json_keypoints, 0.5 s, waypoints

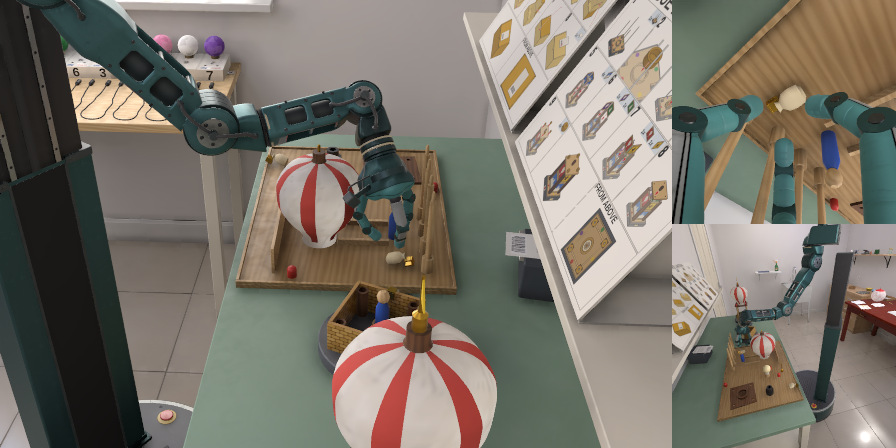R 455 367 86, 14 9 -99, -83 55 -6, 42, tips 0 -29 153, 25 15 152, -25 15 152. Base. Camera 1068 -591 838, -51 66 -54, 79 62 1
{"arm": {"points": [438.3, 355.4, 204.7, 480.7, 349.5, 88.3, 428.9, 383.7, 84.3], "thumb": [0.0, -29.4, 152.5], "index": [25.5, 14.7, 152.4], "middle": [-25.4, 14.7, 152.1]}, "base": [0.0, 0.0, 0.000]}

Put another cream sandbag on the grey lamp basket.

{"arm": {"points": [428.6, 368.9, 176.7, 471.9, 360.3, 60.9, 420.4, 394.9, 55.8], "index": [25.8, 14.3, 152.3], "middle": [-25.7, 14.2, 152.1]}, "base": [0.1, 0.0, 0.000]}
